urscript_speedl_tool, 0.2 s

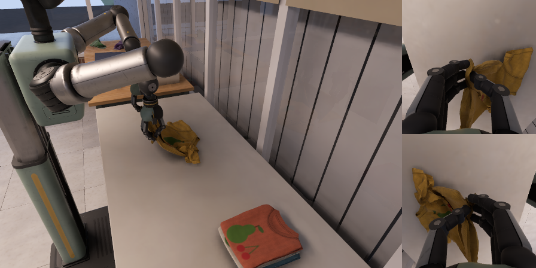R -198 603 903, 0 100 -1, -93 0 -36, 2, tips 0 -6 142, 23 7 144, 0 14 147, -23 8 145. L -300 605 1153, -1 100 0, 92 1 38, 1, tips 0 7 142, 23 -7 144, 0 -12 146, -23 -6 144. Base. Camera 754, 0 55 83, 100 -1 0

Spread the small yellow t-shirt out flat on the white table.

speedl(in_tool([0.000, 0.000, -0.006, 0.00, 0.00, 0.00]), a=5) # right
rq_move(255) # right
set_thumb([0.000, 0.005, 0.000]) # right
set_index([0.000, -0.006, -0.002]) # right
set_middle([0.000, 0.000, 0.000]) # right
set_ring([0.000, -0.009, -0.002]) # right
speedl(in_tool([0.001, 0.000, -0.006, -0.01, -0.02, 0.00]), a=5) # left
rq_move(255) # left
set_thumb([0.000, 0.000, 0.000]) # left
set_index([0.000, 0.000, 0.000]) # left
set_middle([0.000, 0.000, 0.000]) # left
set_ring([0.000, 0.000, 0.000]) # left
set_base([0.000, 0.000, 0.00])
